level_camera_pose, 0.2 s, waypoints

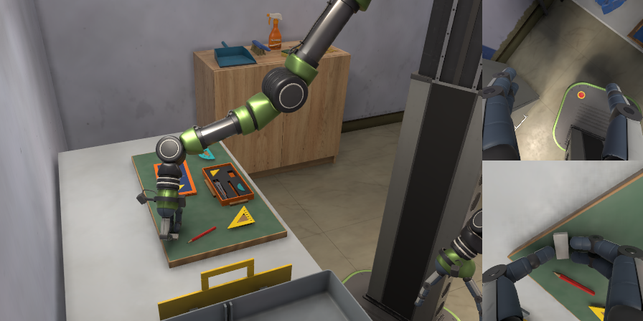R -192 766 912, 0 100 -4, 10 4 99, 20, tips 0 -19 129, 12 18 130, -12 18 131. L 529 867 747, -9 88 -47, -84 19 51, 126, tips 0 75 145, 12 -74 147, -12 -74 147. Camera 1555, 0 50 87, 100 0 0
R452692478500600496510504599020t500500500i500500500m500500500 L632717437491588453416519551126t500500500i500500500m500500500

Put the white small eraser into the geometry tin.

Rm500501499
